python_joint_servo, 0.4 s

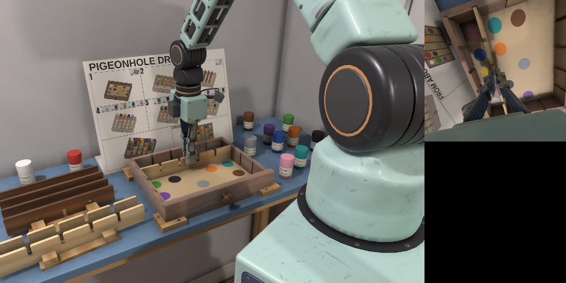R joints 32 49 14 96 -18 36 -80, 517 -199 48, 1 0 -100, -95 33 -1, 5. Torso joints 405. Camera -44 377 489, 57 -69 -44, -76 -65 2
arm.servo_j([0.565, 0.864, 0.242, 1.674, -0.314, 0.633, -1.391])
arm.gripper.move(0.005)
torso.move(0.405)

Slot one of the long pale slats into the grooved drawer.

arm.servo_j([0.565, 0.865, 0.241, 1.676, -0.315, 0.627, -1.390])
arm.gripper.move(0.023)
